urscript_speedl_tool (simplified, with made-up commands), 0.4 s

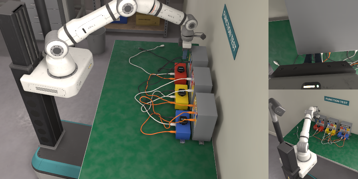R 294 966 1333, 0 100 0, -10 0 -100, 9. Base. Camera 1090, 0 68 73, 100 0 0

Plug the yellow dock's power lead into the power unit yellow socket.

speedl(in_tool([0.009, -0.002, -0.002, 0.00, 0.00, -0.01]), a=5)
rq_move(254)
set_base([0.000, 0.000, 0.000])
